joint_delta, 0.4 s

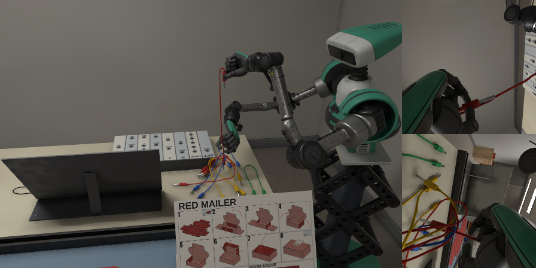R joints 59 12 -52 73 95 -55 -123, 565 140 153, 59 61 -53, -71 70 1, 7, tips 18 31 106, 18 61 107, 6 43 74, -10 40 66, -21 39 59. L joints 73 37 -19 107 70 -79 -66, 569 162 493, 90 0 -44, -1 100 -1, 2, tips 18 -34 106, 18 -56 108, 6 -45 62, -11 -43 56, -22 -42 51. Torso joints 263. Base. Camera 472 1403 924, 12 -87 -48, -99 -14 0

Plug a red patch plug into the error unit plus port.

R476495501481501508463501t500500500i500502501m500500501r500500501l500500501 L500500500500500500500498t502482490i503516489m500501501r500500500l501500500 B500500500
